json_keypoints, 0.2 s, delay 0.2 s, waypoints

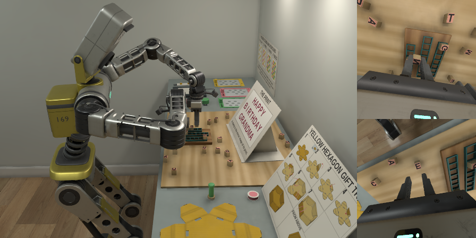R 380 -55 73, 1 0 -100, 31 95 0, 28. L 488 107 84, 0 0 -100, -24 -97 0, 19. Base. Camera 223 -1328 790, 11 90 -43, 99 -14 -3
{"right": {"points": [378.9, -55.2, 193.4, 372.4, -78.1, 73.3, 387.2, -32.1, 73.4]}, "left": {"points": [487.0, 107.2, 204.0, 482.9, 88.4, 83.9, 492.2, 126.5, 84.0]}, "base": [0.0, 0.0, 0.000]}

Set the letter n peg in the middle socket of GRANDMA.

{"right": {"points": [318.9, -96.1, 183.0, 309.4, -117.9, 62.9, 327.8, -73.3, 63.0]}, "left": {"points": [453.8, 41.4, 201.0, 451.2, 24.2, 81.0, 456.6, 58.1, 81.0]}}
